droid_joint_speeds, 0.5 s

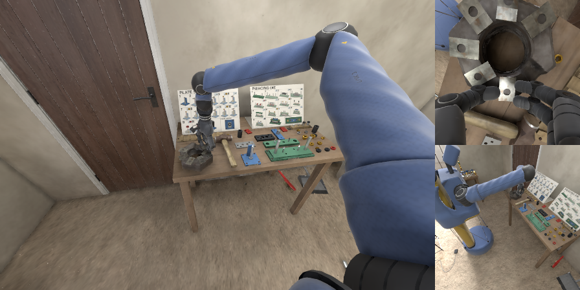R joints 113 28 -117 101 -70 16 144, 784 -119 859, 2 1 -100, 95 31 2, 23, tips 0 -25 159, 15 21 160, -15 21 161. Torso joints 554. Base. Head -14 38. Camera 141 -25 1382, 76 -19 -62, -24 -97 0

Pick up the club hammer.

[0.00, 0.00, 0.00, 0.00, 0.00, 0.00, 0.00, 0.79, 0.000, -0.006, 0.000, 0.000, 0.006, 0.000, 0.000, 0.009, 0.000, 0.000, 0.000, 0.000, 0.000, 0.00, 0.00]
